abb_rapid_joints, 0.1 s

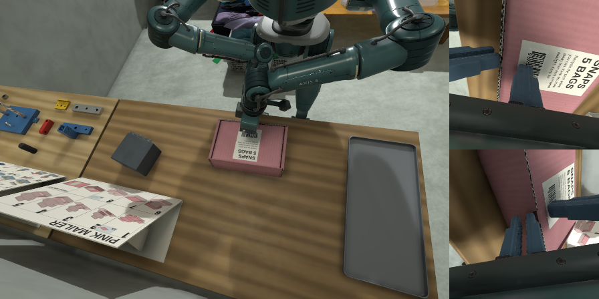R joints 93 14 -119 125 -153 88 29, 427 -13 68, 78 8 -62, 61 7 79, 8. L joints 98 15 -104 87 99 -70 -14, 479 -8 91, 4 -14 -99, 99 11 3, 0. Torso joints 323. Base. Camera 802 133 702, -34 -28 -90, -35 92 -16
T_ROB_R: MoveAbsJ [92.9,13.8,-118.8,125.0,-153.1,87.8,29.4], vmax, fine, tool0;
T_ROB_R: g_MoveTo 8.1;
T_ROB_L: MoveAbsJ [97.7,15.4,-104.2,87.3,98.7,-69.8,-13.7], vmax, fine, tool0;
T_ROB_L: g_MoveTo 0.0;
Set_torso [323.4];
Set_base [0.0,0.0,0.0];

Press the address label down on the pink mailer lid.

T_ROB_R: MoveAbsJ [93.3,14.1,-118.4,126.0,-152.5,88.3,29.5], vmax, fine, tool0;
T_ROB_R: g_MoveTo 48.1;
T_ROB_L: MoveAbsJ [98.1,15.4,-104.2,87.2,100.0,-70.4,-14.0], vmax, fine, tool0;
T_ROB_L: g_MoveTo 40.0;
Set_base [0.1,0.0,0.0];
